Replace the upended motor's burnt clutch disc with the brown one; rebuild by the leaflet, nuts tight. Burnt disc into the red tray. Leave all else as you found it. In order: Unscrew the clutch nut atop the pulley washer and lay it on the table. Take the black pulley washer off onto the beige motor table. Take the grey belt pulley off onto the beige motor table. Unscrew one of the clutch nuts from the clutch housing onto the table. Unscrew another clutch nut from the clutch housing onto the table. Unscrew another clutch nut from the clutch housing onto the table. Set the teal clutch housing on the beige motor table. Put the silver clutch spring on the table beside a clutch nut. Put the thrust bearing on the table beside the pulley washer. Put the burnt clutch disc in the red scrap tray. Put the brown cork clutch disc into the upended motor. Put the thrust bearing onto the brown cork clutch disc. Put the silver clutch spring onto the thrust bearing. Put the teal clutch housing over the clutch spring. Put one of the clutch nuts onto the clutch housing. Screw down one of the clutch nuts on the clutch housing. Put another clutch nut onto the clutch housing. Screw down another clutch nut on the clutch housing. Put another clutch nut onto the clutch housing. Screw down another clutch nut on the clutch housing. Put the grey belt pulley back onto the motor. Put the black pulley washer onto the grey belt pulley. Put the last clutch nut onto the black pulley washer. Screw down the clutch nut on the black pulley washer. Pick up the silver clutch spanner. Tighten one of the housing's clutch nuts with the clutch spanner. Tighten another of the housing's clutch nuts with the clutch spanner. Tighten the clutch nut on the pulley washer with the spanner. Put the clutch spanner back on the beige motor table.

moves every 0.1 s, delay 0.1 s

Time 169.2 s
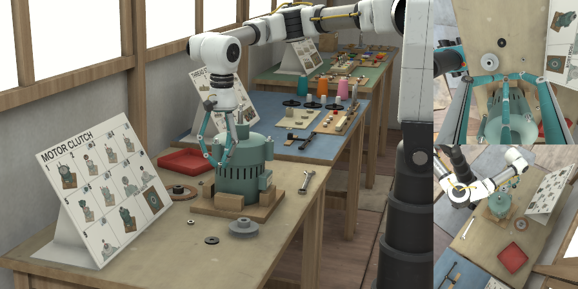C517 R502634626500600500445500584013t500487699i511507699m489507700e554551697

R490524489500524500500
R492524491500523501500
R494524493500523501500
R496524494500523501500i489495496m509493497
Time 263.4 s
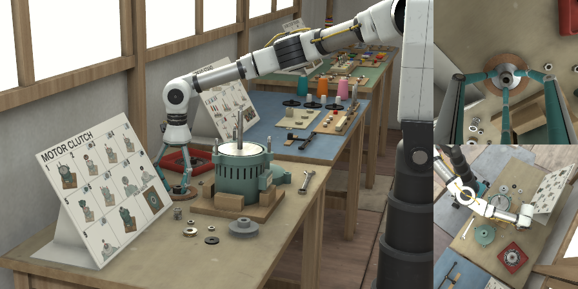C517 R470673685500600500600500509044t500472699i525514699m476514699e555569690

Rt500505500i496498500
Rt500505500i496498500m504498500
Rt500505500i496498500m504498500
Rt500505500i496498500m504498500
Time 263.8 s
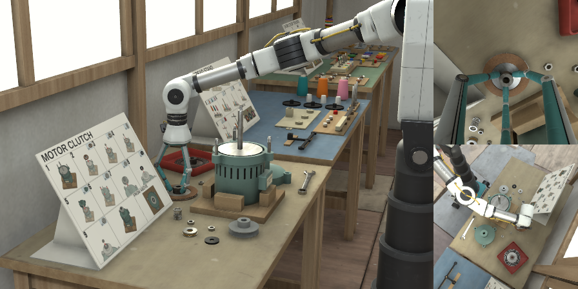C517 R470673685500600500600500509034t500477699i521512699m480512699e555569690

Rt500499500i501500500m499500500
Rt500506498i492495497m507496498
Rt500513495i484491494m515491494
Rt500518494i478488492m521488492
R501497499
R501491499t500515495i479488492
R501483499
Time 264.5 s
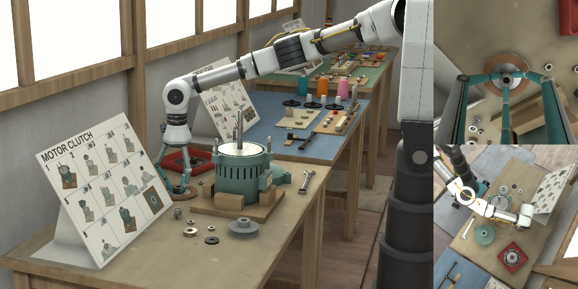C517 R470673685500600500600500509028t500481698i519511699m482510699e555570690

R500472499
R501462498
R501450499
R501440499
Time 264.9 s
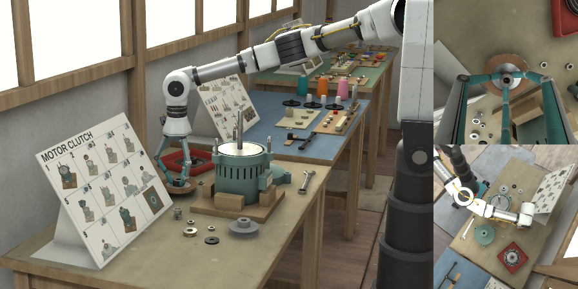C517 R470665685500600500600500509028t500481698i519511699m482510699e556566693

R502433498500498499500
R504431497500496499500t500514496i479487492m521490492
R508432496500493499500
R512433495500490500500
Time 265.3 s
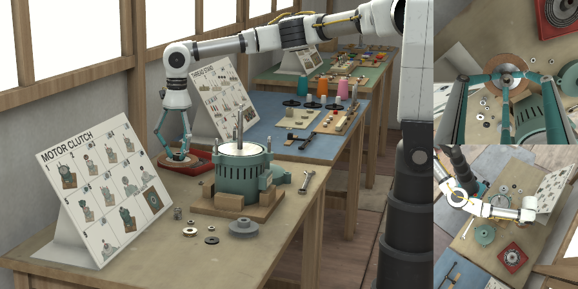C517 R471644685500600500599500511028t500481698i519511699m482510699e558556700

R518435492500489500500
R524437489500489500500
R531440486500489499500
R536443484500489499500
